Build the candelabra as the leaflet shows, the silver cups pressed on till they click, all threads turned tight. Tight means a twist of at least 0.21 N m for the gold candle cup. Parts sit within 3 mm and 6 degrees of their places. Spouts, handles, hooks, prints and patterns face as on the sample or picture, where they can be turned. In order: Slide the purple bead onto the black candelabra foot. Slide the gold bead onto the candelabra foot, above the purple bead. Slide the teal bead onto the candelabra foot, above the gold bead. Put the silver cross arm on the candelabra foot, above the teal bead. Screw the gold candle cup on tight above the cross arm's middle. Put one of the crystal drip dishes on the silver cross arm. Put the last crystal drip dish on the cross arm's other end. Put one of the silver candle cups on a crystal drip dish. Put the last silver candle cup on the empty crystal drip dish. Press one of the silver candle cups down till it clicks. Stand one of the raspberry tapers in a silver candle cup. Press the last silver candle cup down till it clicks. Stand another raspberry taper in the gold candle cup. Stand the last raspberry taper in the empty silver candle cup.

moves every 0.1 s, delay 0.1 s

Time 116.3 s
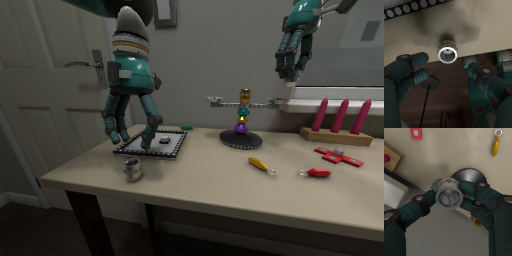C520 R565496346499600501416500446024t500479645i512521647m488519646e599453279 L469530310492599485591501458050t500534645i512467647m488467646e405450302 E510520

R495498517500479500500
R497499512500485500500
R498499508501490500500t500512496
R499500504501495499500
hold
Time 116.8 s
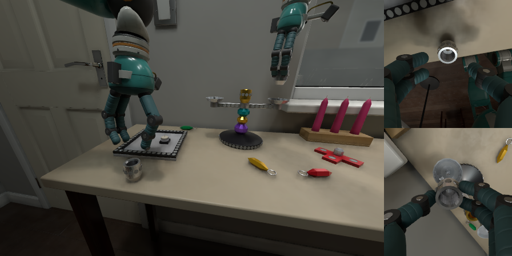C520 R563495353499600501435500424024t500479645i512521647m488519646e590453284 L469530310492599485591501458050t500534645i512467647m488467646e405450302 E510520

R500500500500500500500
Rt500513496i500488496m500490497
R501501499 L500501500t500496500i500504500m500504500
R502508499499500500500 L500508499t500495500i500505500
R503516498t500514495i500487496m500490497 L499517497i500505500m500504500
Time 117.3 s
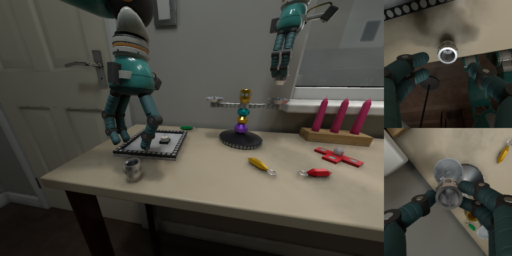C520 R563496353500600501436501423024t500479645i512521646m488519646e590453284 L469530310492599485591501458047t500533645i512469647m488469646e405450302 E510520

R503520498499499501500m500489497 L498525496t500499500i500501500m500501500e502508503
R503517498 L498527496t500496500i500503500m500503500
R502512498t500515495 L498522497t500497500i500503500
R501508499m500489496 L499515498t500495500i500505500m500504500
R500506500 L500508499t500495500i500505500m500504500
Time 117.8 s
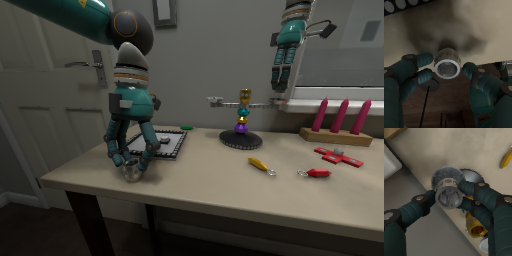C520 R564504352499600500437499423024t500479645i512521646m488519646e593457284 L468542308492599485591501458037t500527645i512474647m488473646e406455303 E510520

R500506500 Lt500495500i500505500m500504500
L500500500t500495500i500505500m500504500
Lt500495500i500505500m500504500
Lt500501500i500501500m500504500
Lt500501500m500501501
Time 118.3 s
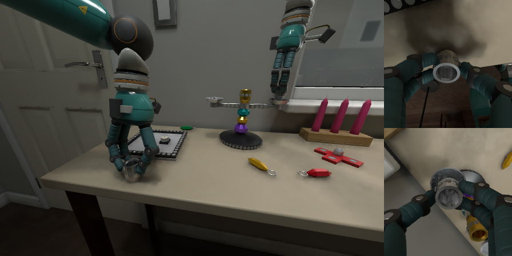C520 R564506352499600500436499423024t500479645i512521646m488519646e593458284 L468543308492599485591501458026t500522646i512479647m488478646e406456304 E510520

Lt500493498i500506498m500503499
R500500500t500512496i500490497m500492497 Lt500486495i500509497m500507498
R500502500t500504499i500497499m500497499 Li500509497
R500504500t500499500i500501500m500501500 Lt500488496i500510497m500508497
R500504500t500498500i500502500m500502500
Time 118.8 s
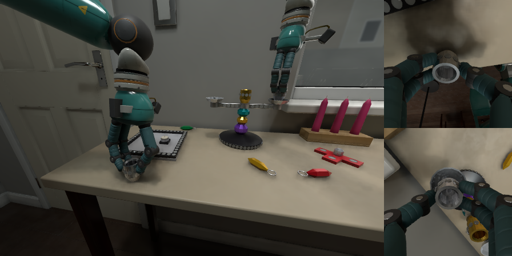C520 R564507352499600500436499423025t500478646i512522647m488519646e593459284 L468543308492599485591501458024t500520645i512480647m488479646e406456304 E510520

Rt500497500i500503500m500503500
R500495500
R501488501t500505500i500495500m500496500
R501485501t500511500i500488500m500490500
R500488500501500500500t500507498i500495499m500496499
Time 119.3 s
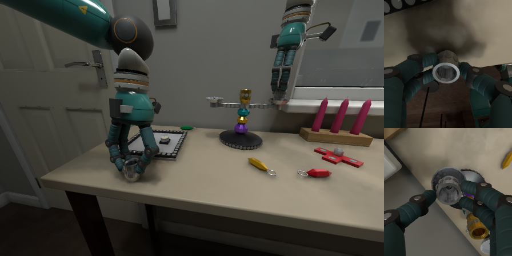C520 R564504352499600500436499423026t500478646i512522647m488521647e593458284 L468543308492599485591501458024t500520645i512480647m488479646e406456304 E510520

R500493500t500508497i500494498m500493498
Rt500508497i500494498m500493498
Rt500502501i500497501m500497501
R500501500i500498501
Rt500499501m500501501
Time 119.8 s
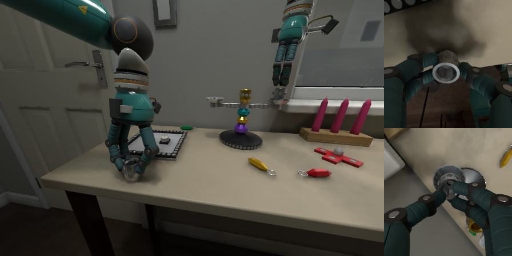C520 R564502352499600501436500423007t500488644i512513646m488512646e593456283 L468543308492599485591501458024t500520645i512480647m488479646e406456304 E510520

R500502500t500508497i500494498m500494498
Rt500502500i500498500m500498500
Rt500506498i500495498m500494498
Rt500495502i500502501m500503501
hold
hold
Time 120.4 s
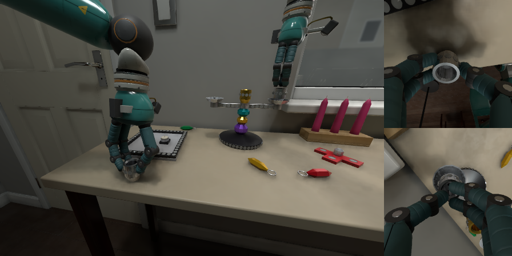C520 R564502352499600501436500423000t500492643i512509645m488508645e593457284 L468543308492599485591501458024t500520645i512480647m488479646e406456304 E510520

R500503500
R500506500
R500507500
R500508500
R500511500i500501501m500501501 L500500500499500500500
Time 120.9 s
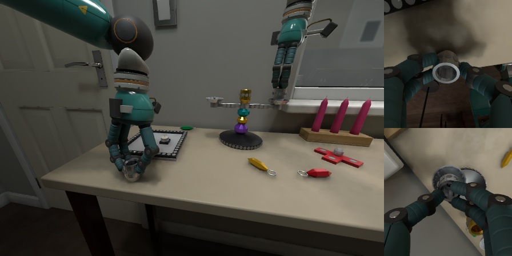C520 R564503352499600501436500423007t500487645i512511646m488511646e593457284 L468543308492599485591501458024t500520645i512480647m488479646e406456304 E510520

R501513501i500502502
R501516501
R501517501m500503502
Ri500504503
Rt500502500m500504503
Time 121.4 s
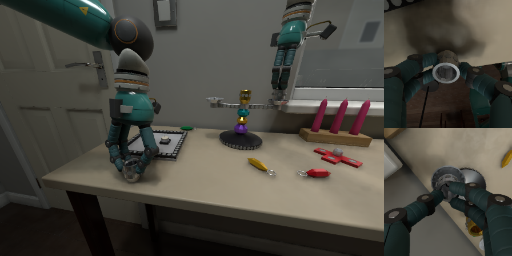C519 R564504352499600502436500423007t500486645i512510645m488510645e593458284 L468543308492598485591501458024t500520645i512480647m488479646e406457304 E510520

Ri500505503
Ri500506504m500505504
R501515501 L501499502500499500500
R501507501t500502500i500507504m500506503 L501492503500496500500
R502498501499499498500t500498500i500512504m500511503 L503483505500491500500
R506492500500494492500t500487500i500523503m500522502 L509475511500482500500
R510488498501488486500t500485500i500525501m500524501 L515471517500472500500
